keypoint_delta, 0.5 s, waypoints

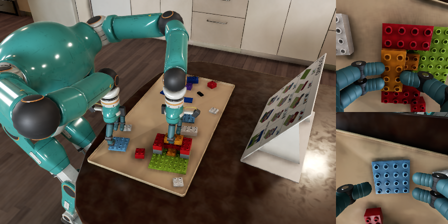R -187 677 725, 1 100 -1, 14 1 99, 53, tips 0 -36 133, 12 34 134, -12 34 134. L 20 664 706, 0 100 1, -22 1 -98, 18, tips 0 18 130, 12 -17 131, -12 -17 131. Base. Camera 722, 0 62 79, 100 0 0

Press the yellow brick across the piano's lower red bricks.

R500500500500500496501500504t500500500i500500500m500500500 L500509500503501515497501486t500496498i500504499m500505498 B500500500
